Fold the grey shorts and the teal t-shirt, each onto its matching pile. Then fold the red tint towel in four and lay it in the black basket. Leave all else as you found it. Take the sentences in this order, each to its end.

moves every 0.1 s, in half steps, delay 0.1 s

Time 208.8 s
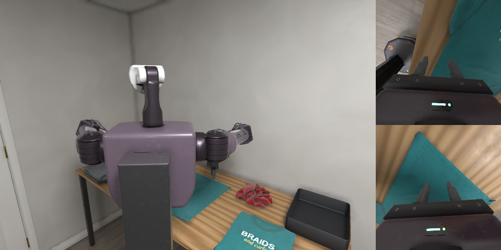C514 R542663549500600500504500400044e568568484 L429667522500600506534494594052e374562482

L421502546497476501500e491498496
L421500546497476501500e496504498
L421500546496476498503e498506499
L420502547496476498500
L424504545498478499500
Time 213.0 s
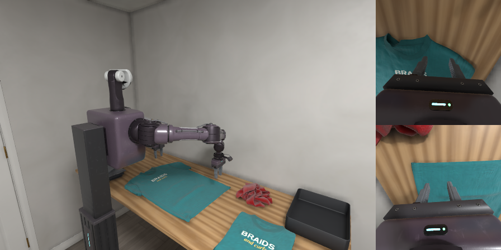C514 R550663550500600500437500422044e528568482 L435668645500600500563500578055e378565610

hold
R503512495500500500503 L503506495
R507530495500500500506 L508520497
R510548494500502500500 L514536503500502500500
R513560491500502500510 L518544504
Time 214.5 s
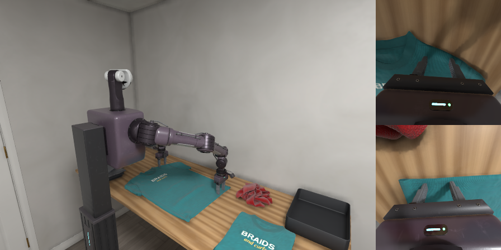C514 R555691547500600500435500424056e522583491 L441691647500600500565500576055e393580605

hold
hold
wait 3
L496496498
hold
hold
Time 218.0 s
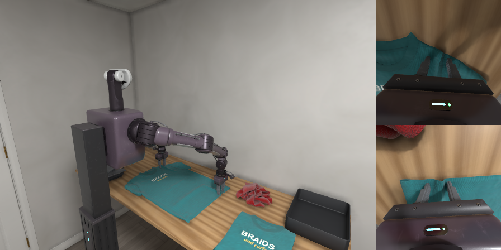C514 R555692547500600500435500424042e521584493 L441693647500600500565500576042e394582604

R496504498
L497504496
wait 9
L497506496
hold
L497504496
R496506498
hold
R497504496
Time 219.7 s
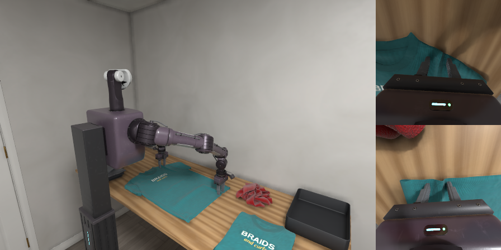C514 R555692547500600500435500424042e521584493 L441693647500600500565500576042e394582604

L497506496
hold
hold
L497504496
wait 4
L497506496
hold
L497504496
hold
hold
hold
L497506496
hold
L497504496
R496504498500500500490 L497504496500500500490
R496504498500500500490 L497506496500500500490
R496504498500500500490 L497506496500500500490
L497504496
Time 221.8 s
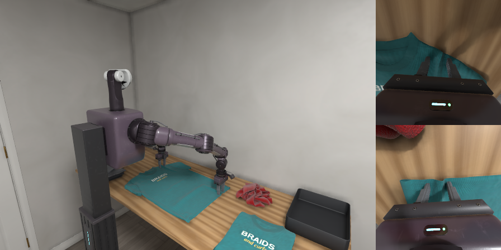C514 R555692547500600500435500424042e521584492 L441693647500600500565500576042e394582604

L497504496500500500491
R497504496500500500495
hold
L496506498
hold
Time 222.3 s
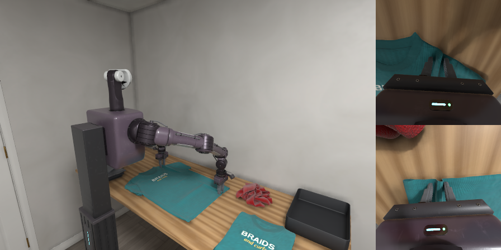C514 R555692547500600500435500424028e521584492 L441693647500600500565500576028e394582604

hold
R496504498500500500490 L496504496502500501490
R496504498500500500490 L496504496502500501490
R497504496500500500496 L496506498500500500496
hold
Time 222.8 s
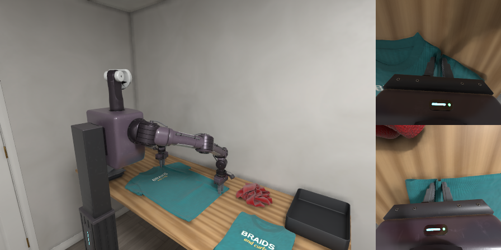C514 R555692547500600500435500424018e521584492 L441693647500600500565500576018e394582604

hold
hold
R498504499500500500497
hold
R496504498500500500494 L497506496500500500493
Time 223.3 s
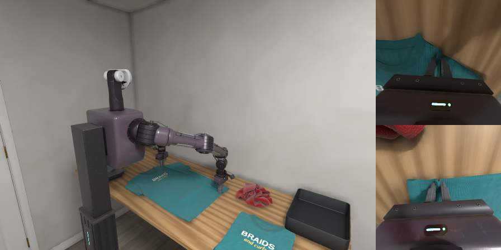C514 R555692547500600500435500424012e521584492 L441693647500600500565500576014e395582604

R496504498500500500494 L497506496500500500493
hold
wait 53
R495496493 L492500494
R492486489 L487490489
R487472485501500498500 L484476483501500498495
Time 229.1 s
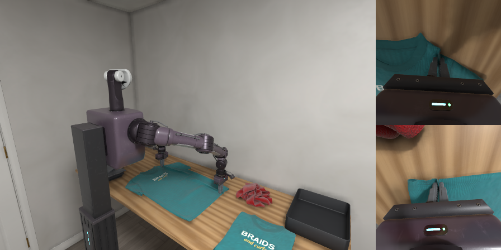C514 R555692547500600500435500424004e522584491 L441693647500600500565500576006e394582604

R482462482 L482462482
R483460480503500499500 L479458480503500499500
R484462479 L480460481503500499500
R485462481501500498500 L482464482501500498500
R485462481 L484464483
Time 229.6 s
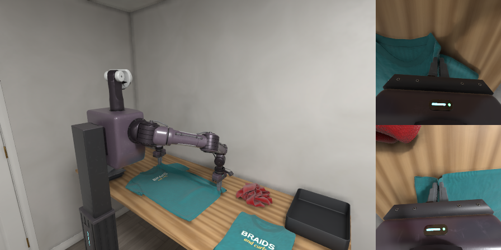C514 R551683542501600501435502424004e527578480 L437684642501600502565498576004e381574609

R483464480 L482462482501500498500
R481462479503500499500 L479460479
R480460477 L478460478501500498500
R479458474503500499500 L479460476504500497500
R477458475504500497500 L477458475504500497500
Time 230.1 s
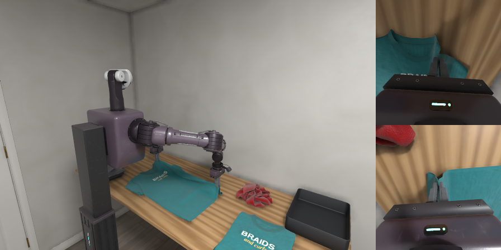C514 R547673537502600503435504424004e529573469 L432673637503600503565496576004e369568611

R475458474 L475458474
R473458473501500498500 L476458472501500498500e467476499
R474458471502500496500 L474458471504500497500
R475458470504500497500 L472458470504500497500
R473456469 L472456470502500496500
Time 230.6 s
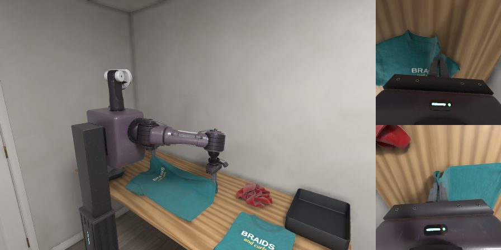C514 R542663530505600505435507424004e529569456 L427663631505600505565493575004e357562611

R471456468503500499500 L471456468501500498500
R471456468504500497500 L471456468503500499500
R473456469 L473458469504500497500
R470458470501500498500 L473458469
R470458470501500498500 L470458470501500498500
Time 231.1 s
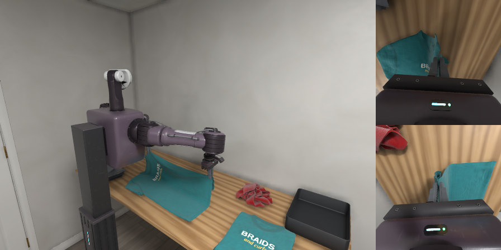C514 R534649521507599508435511425004e526565443 L419650621507599509565489575004e344558608

R474458471504500497500 L472458470504500497500
R479466476 L479466476
R485474481 L484476483501500498500
R493488492 L493486492
hold
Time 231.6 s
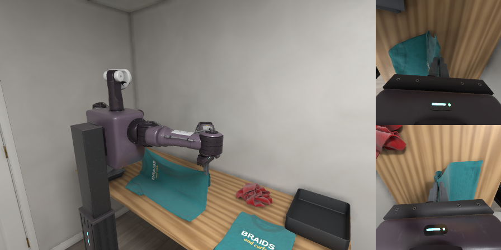C514 R528639514509599510435514425004e523563434 L413640614509599511565486575004e335557604

R498500499
hold
hold
hold
hold
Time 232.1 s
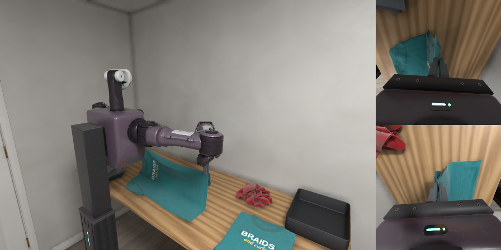C514 R527639514509599510435513425004e523563434 L413640614509599510565486575004e334557604

hold
L498500499
hold
hold
hold
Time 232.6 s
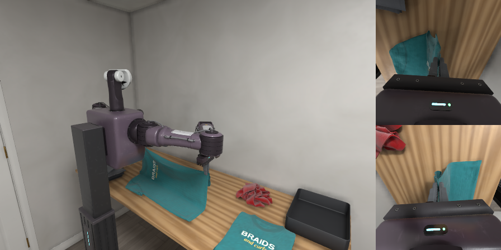C514 R527639514509599510435513425004e523563434 L413640614509599510565486575004e334557604

hold
hold
hold
hold
hold
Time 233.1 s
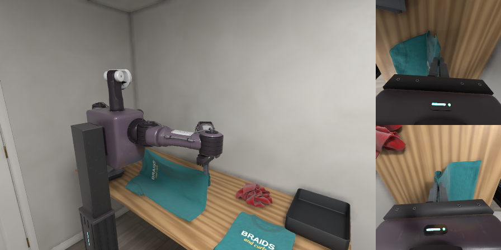C514 R527639514509599510435513425004e523563434 L413640614509599510565486575004e334557604

hold
R503504504 L503504504
R508512511 L510512512499500502500
R515522519497500501500e516498530 L515520519
R521526524496500503500 L521526524498500504500
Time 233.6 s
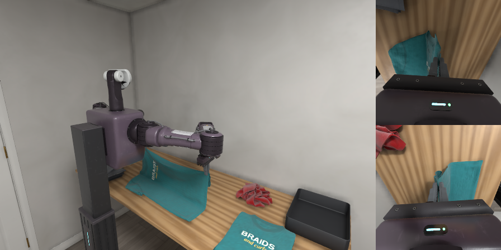C514 R528641515509599510435513425004e524563436 L414641615509599510565487575004e336557605

R523528525496500503500 L522528527496500503500e544496515
R521530524496500503500 L523528525496500503500
R521528524498500504500 L521526524
R520526523498500504500 L518528522499500502500
R520526523497500501500 L518528522496500503500
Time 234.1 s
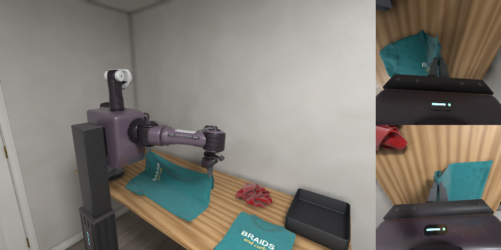C514 R535649522505600506435508425004e527564446 L420649623505600507565491576004e347557609

R518530522497500501500 L520528523496500503500
R519530521497500501500 L519530521
R517530520497500501500 L517530520499500502500
R515530519499500502500 L515530519498500504500
R516530517499500502500 L515530519497500501500
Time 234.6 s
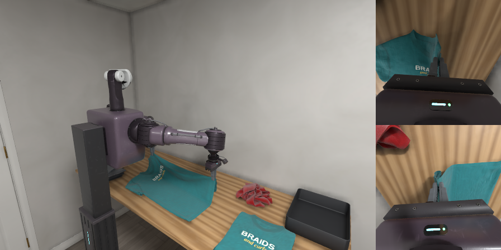C514 R540658529503600503435505424004e529567457 L426658629503600504565495576004e357560611

R516532517499500502500 L516532517497500501500
R513532518497500501500 L515532519
R514530516497500501500 L514532516499500502500
R514530516499500502500 L513530515
R513530515499500502500 L513528515499500502500
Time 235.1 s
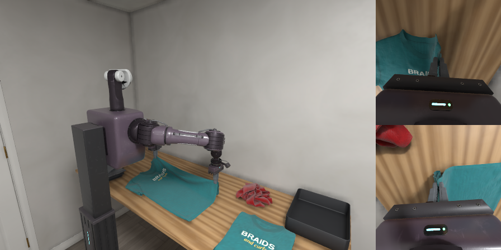C514 R545667534501600501435502424004e529571466 L430667635501600501565498576004e367565612

R511528514496500503500 L511528514496500503500
R513526513496500503500 L513528513496500503500
R513526515496500503500 L513528515496500503500
R511526514496500503500 L511524514496500503500
R510524512496500503500 L510524512496500503500
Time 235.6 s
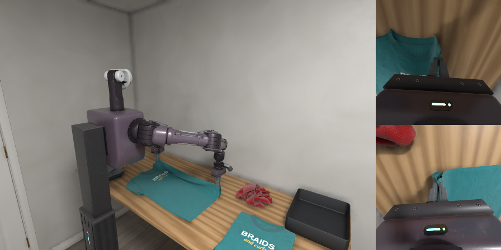C514 R549675539499600499435498424004e528575476 L434675639499600499565502576004e377570611

R509524509496500503500 L509524509498500504500
R507524508 L507524508498500504500
R505524507497500501500 L505524507496500503500
R503522504496500503500 L503524504496500503500
R501520503496500503500 L501522503
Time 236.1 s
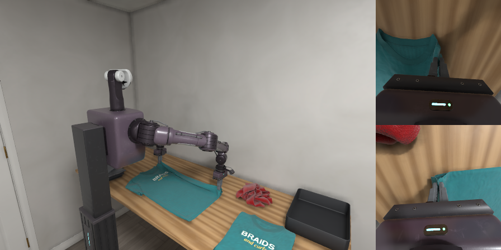C514 R552682542496600495435494424004e524580487 L437682643495600495565507576004e389576607

R500520500 L499520502499500502500
R498516499499500502500 L498516499496500503500
R498510499 L497510496
R498504499 L497504496
hold
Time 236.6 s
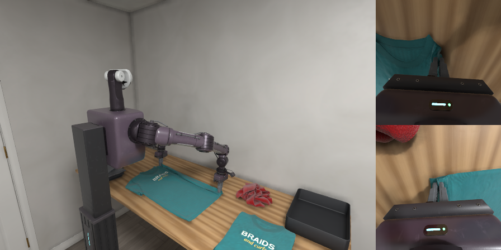C514 R553688543493600493435490425004e521583493 L438689644493599492565510575004e396582603

R496498498498500499500
hold
hold
hold
hold
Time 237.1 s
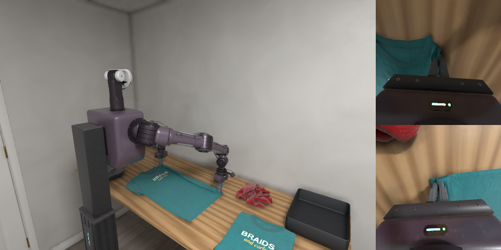C514 R553689544494599492435490425004e520584495 L438689644493599492565510575004e397582603

hold
R496498494 L495498493
hold
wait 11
R499496502 L498494499
R502492505 L501492503
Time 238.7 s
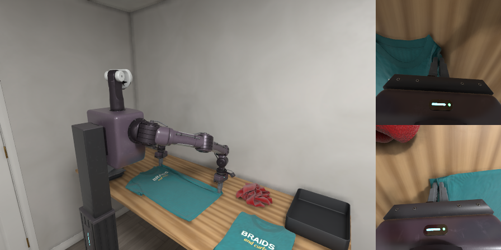C514 R553689543494600492435490425004e521584494 L438689644493599492565510575004e396582603

R504490509502500501500 L505490507
R506488510503500499500 L507488508501500498500
R508490511 L509490509e530506481
R510494512 L508494511503500499500e538514474
R510500512 L507500513503500499500
